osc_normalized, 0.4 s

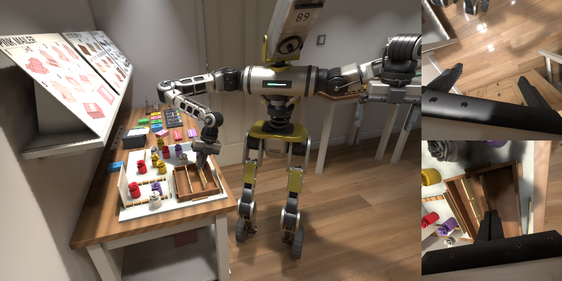R 376 -255 72, 23 -26 -94, -55 76 -35, 2. L 330 331 304, 0 0 -100, 0 100 0, 110. Base. Camera 1065 116 597, -81 -37 -46, -38 92 -7

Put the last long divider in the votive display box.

[-0.008, -0.007, -0.041, 0.013, 0.007, -0.014, 1.00, 0.000, 0.000, 0.000, 0.000, 0.000, 0.000, -1.00, 0.000, 0.000, 0.000]
